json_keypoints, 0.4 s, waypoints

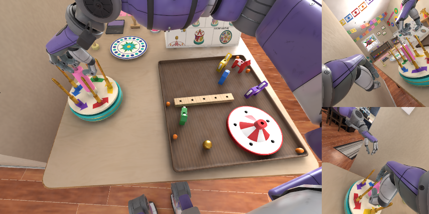R 497 110 937, 4 10 -99, 41 91 11, 13, tips 17 27 107, 17 67 108, 6 43 74, -10 40 66. L 518 362 909, 43 -24 -87, -76 42 -50, 10, tips 15 -34 125, 21 -60 126, 4 -59 125, -12 -60 122. Base. Head -18 59. Camera 175 -21 1203, 48 -16 -86, -31 -95 0
{"right": {"points": [492.8, 97.6, 1056.7, 490.7, 95.2, 935.6, 504.1, 124.9, 939.2], "thumb": [17.5, 27.1, 106.6], "index": [17.2, 66.6, 108.1], "middle": [6.2, 43.2, 73.8], "ring": [-9.8, 40.4, 65.8]}, "left": {"points": [466.4, 391.7, 1012.7, 507.1, 368.8, 901.1, 529.9, 356.0, 916.2], "thumb": [14.7, -34.2, 124.5], "index": [21.0, -59.5, 125.7], "middle": [4.1, -59.3, 125.0], "ring": [-12.4, -60.3, 121.7]}, "base": [0.0, 0.0, 0.000], "head": [-0.318, 1.036]}

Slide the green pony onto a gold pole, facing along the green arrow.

{"right": {"points": [485.2, 78.5, 1068.2, 480.4, 75.7, 947.2, 494.0, 105.8, 950.4], "thumb": [17.3, 26.4, 106.3], "index": [17.4, 66.0, 108.0], "middle": [6.2, 44.0, 73.3], "ring": [-10.1, 40.3, 65.4]}, "left": {"points": [466.4, 391.0, 1013.6, 506.7, 368.0, 901.9, 529.8, 355.1, 917.0], "thumb": [14.6, -33.9, 124.3], "index": [21.0, -59.7, 125.7], "middle": [4.1, -59.6, 125.0], "ring": [-12.5, -60.7, 121.8]}, "base": [-0.5, -0.2, 0.000]}
